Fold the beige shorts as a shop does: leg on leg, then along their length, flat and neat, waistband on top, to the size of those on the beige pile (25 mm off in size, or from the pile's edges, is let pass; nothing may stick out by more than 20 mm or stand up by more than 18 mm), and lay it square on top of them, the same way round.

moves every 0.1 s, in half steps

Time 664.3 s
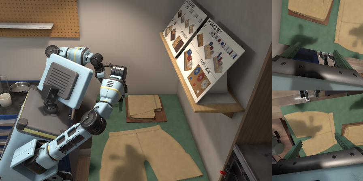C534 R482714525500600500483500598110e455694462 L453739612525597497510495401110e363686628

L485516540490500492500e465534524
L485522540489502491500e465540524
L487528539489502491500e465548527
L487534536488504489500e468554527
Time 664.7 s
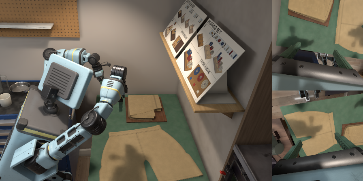C534 R482714525500600500483500598110e455694462 L450744621532594489508486401110e355695633

L490538531486506488500e469558528
L493546522486510488500e475564529
L499552514486512488500e482570527
L506556503486514488500e490572525
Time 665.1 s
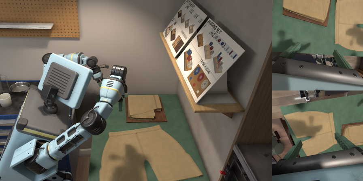C534 R482714525500600500483500598110e455694462 L448754626539589477500475403110e349709640

L512558492487518485500e497576524
L518560478487520485500e506574522
L526558466487522485500e517572519
L531558453489526485500e527576518
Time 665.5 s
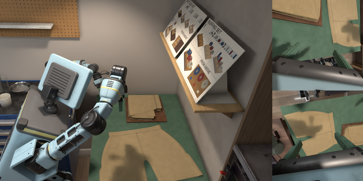C534 R482714525500600500483500598110e455694462 L452767622544581462483466408110e351726644

L535554444491530484500e539572516
L539548432494532484500e546562512
L541544423494532484500e553558508
L539538416497534484500e559550506
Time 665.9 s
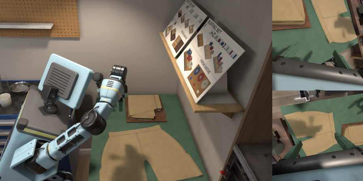C534 R482714525500600500483500598110e455694462 L460778608542573446457464417110e361740647

L537532413499534484500e564538502
L534526410501536483500e564528499
L530524411504536483500e568522495
L524520413506536483500e568512492
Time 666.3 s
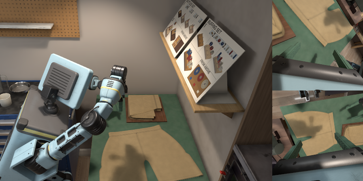C534 R482714525500600500483500598110e455694462 L467784589535569436433471432110e375747646

L518516416506534483500e564504490
L515514421508532485500e564498488
L512514430509530486500e559494487
L507512437511530488500e553492487
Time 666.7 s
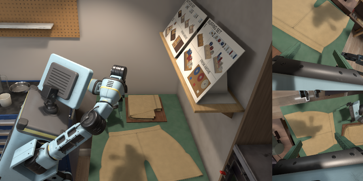C534 R482714525500600500483500598110e455694462 L471788571527569433415484450110e389747644

L504510445509528489500e547490487
L502510452509524489500e546482485
L502510460509520489500e539480486
L500508467509518492500e532486487
